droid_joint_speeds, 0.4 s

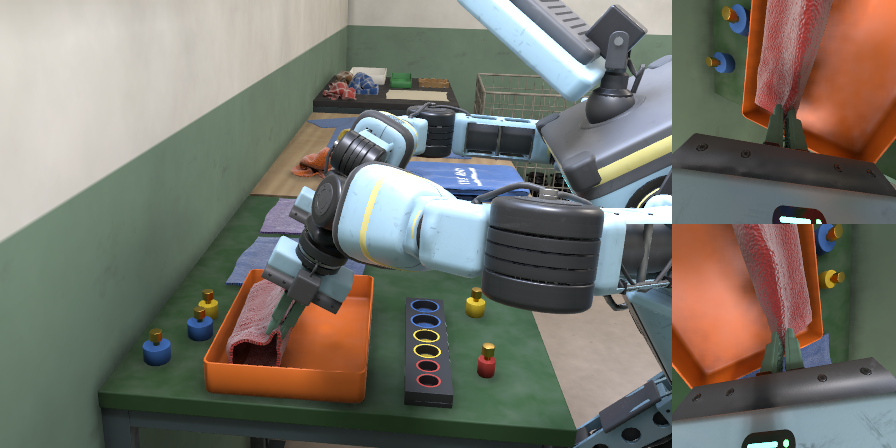R joints 124 8 -89 84 68 -79 163, 607 43 83, 44 11 -89, 89 6 45, 6. L joints 141 52 -112 109 -103 64 -26, 590 262 80, 44 -4 -90, -90 -7 -44, 4. Torso joints 336. Base. Camera 391 1072 530, 14 -93 -33, -99 -16 2

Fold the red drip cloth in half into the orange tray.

[-0.07, 0.07, -0.06, 0.27, -0.18, 0.01, 0.23, 0.94, -0.06, 0.11, -0.04, 0.26, -0.28, -0.04, 0.24, 1.00, 0.000, 0.000, 0.000, 0.000]
